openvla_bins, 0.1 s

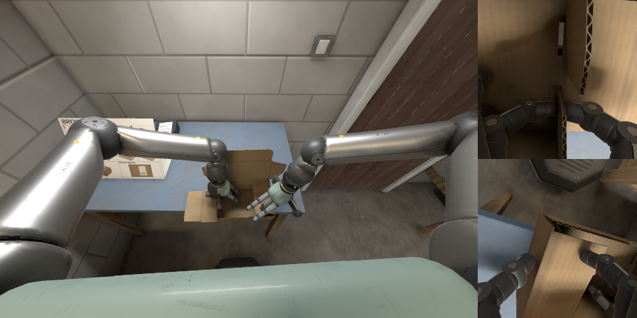R 129 189 645, -24 64 73, -86 21 -47, 48, tips 0 -34 145, 23 100 132, 0 32 148, -23 101 131. L -85 179 728, -5 62 78, -100 -2 -5, 0, tips 0 11 129, 23 -78 145, 0 -5 131, -23 -80 143. Base. Head -3 52. Camera 706, 0 -61 -79

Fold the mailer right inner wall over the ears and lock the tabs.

128 127 128 126 125 131 99 128 130 128 128 128 128 128 122 127 128 128 128 128 129 129 127 126 129 0 128 124 124 128 128 128 128 132 123 128 127 128 128 128 128 128 128
